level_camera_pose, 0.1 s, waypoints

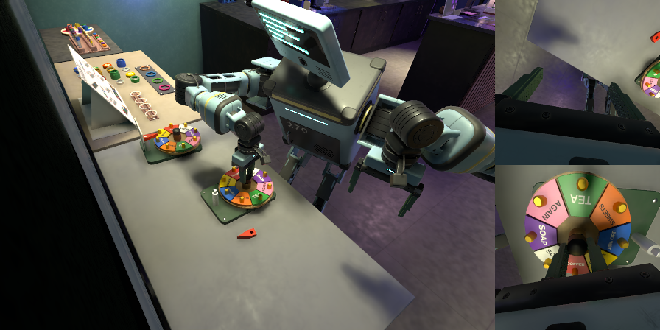R 27 659 701, 0 100 1, -62 1 -79, 32. L 330 475 443, 0 100 0, -80 0 60, 110. Base. Camera 740, 3 65 76, 100 -5 0
R507665425500600501438501421032 L582619361500600500420500560110 B500500500

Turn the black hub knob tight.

R507665425501600501407501465020 L583619360
